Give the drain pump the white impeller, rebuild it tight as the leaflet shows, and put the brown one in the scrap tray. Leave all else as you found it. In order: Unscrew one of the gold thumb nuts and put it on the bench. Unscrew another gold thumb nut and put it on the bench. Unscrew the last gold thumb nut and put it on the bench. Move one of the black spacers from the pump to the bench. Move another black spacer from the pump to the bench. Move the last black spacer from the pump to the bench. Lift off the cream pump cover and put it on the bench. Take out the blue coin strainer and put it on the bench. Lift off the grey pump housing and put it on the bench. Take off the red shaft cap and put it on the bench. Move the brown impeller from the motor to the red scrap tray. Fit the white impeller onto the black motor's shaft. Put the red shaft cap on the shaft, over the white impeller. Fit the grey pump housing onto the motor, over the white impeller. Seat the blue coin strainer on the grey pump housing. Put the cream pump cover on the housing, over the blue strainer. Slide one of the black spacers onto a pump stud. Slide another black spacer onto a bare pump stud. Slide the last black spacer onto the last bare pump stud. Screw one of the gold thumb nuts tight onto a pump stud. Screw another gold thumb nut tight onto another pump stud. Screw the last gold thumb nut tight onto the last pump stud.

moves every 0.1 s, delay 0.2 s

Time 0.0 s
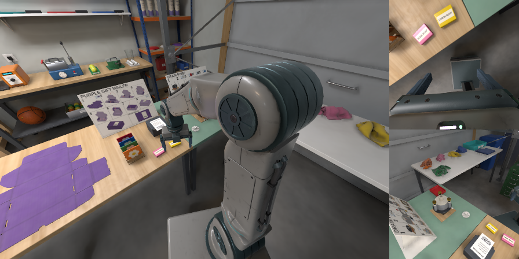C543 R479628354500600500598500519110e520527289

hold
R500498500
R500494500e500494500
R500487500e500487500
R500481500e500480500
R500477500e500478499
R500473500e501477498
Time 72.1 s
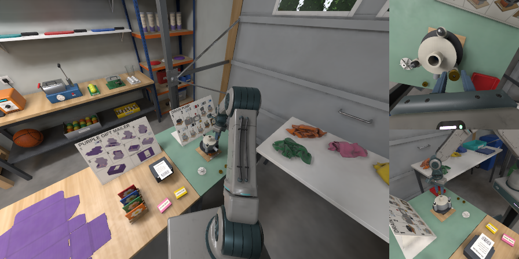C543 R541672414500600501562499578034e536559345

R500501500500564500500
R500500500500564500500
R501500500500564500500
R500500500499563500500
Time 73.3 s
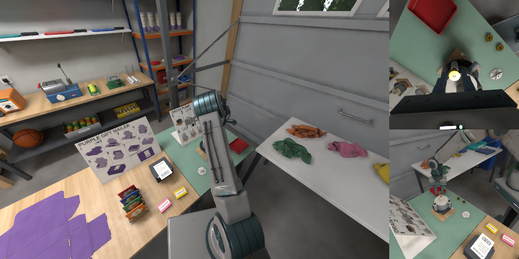C543 R541672414500600501478501402034e510565348

R500500500500562500500
R500500500500544500500
R500500500500520500466
Re497503500
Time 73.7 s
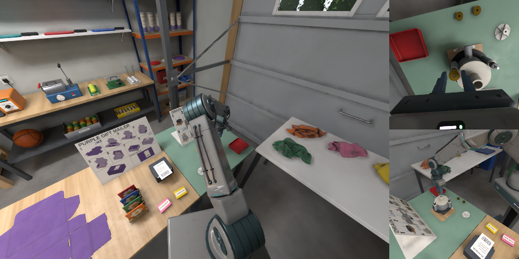C543 R541672414500600500411500455034e502570349

hold
hold
R500501500500498500500
R500501500500480500500
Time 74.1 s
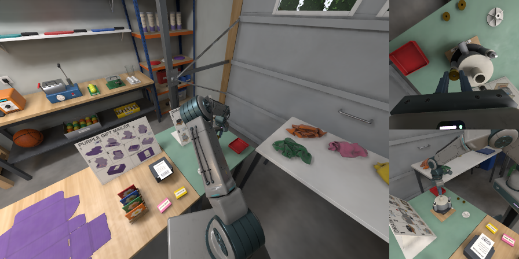C543 R541672414500600500404500471024e500571349

R500500500500456500500
R500500500500440500500
R500500500500436500500
R500500500500436500500
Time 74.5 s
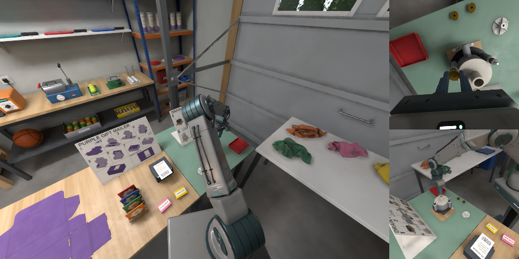C543 R541672414500600500416500446024e503569349

R500500500500436500500
R500500500500437500500
R500500500500437500500e518492498
R500500500500436500500
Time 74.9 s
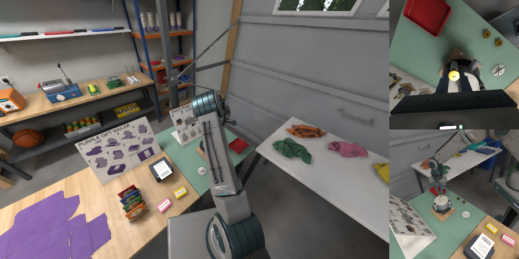C543 R541672414500600500490500401024e511565348

R500500500500436500500
R500500500500436500500
R500500500500436500500
R500500500500436500500
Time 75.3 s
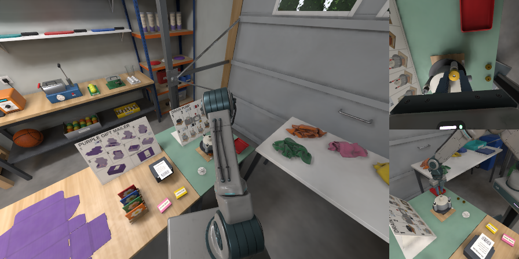C543 R541672414500600500571500430024e519562347

R500500500500436500500
R500500500501437500500
R500500500501437500500
R500499500500436500500
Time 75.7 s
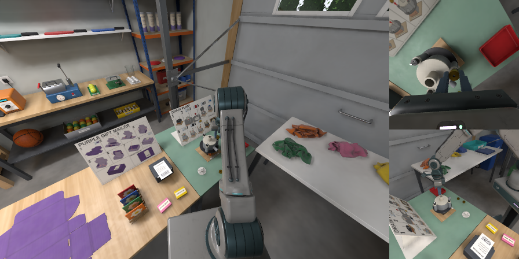C543 R541672414500600500599500512024e528560346

R500499500500436500500
R499499500501436500500
R499499500501436500500
R499499500501436500500e519502498
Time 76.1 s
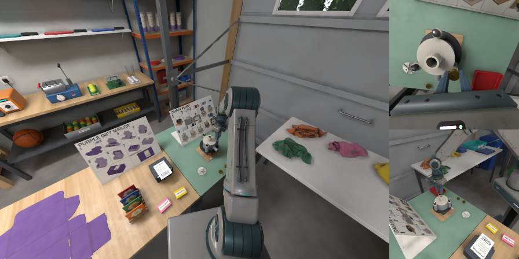C543 R541672414500600500553500585024e537559345

R499499500501437500500
R499499500501437500500
R499499500501438500500
R500499500501456500500
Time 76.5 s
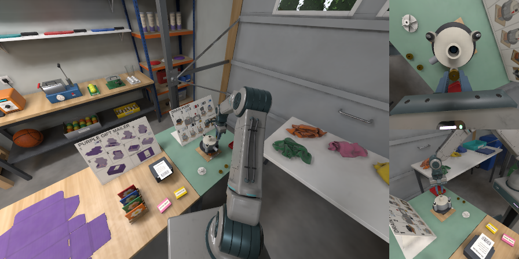C543 R541672414500600500467500594024e546560345

R500499500501480501500
hold
hold
R499499500501500500510
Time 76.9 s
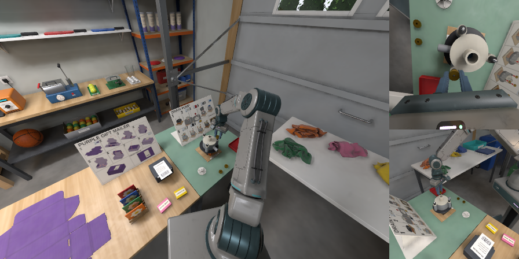C543 R541672414500600500418500558024e552562344

hold
R500499500500502501500
R500500500500521501500
R500501500500544501500
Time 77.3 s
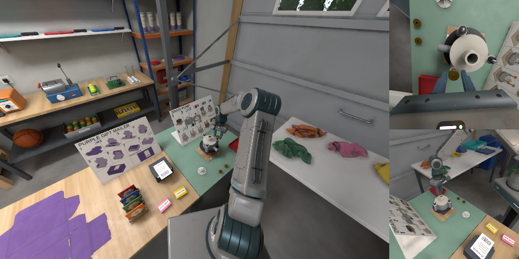C543 R541672414501600501418500557034e551561344

R499500500499559500500
R500500499499563500500
R501500500499564500500
R500500500500564500500
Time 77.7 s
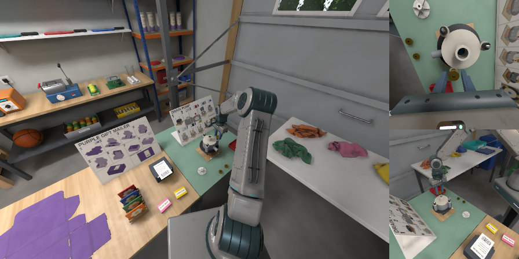C543 R541672414500600501456499590034e547560345

R500500500500564500500
R500500500500564500500
R501500500499564501500
R500500500499563501500
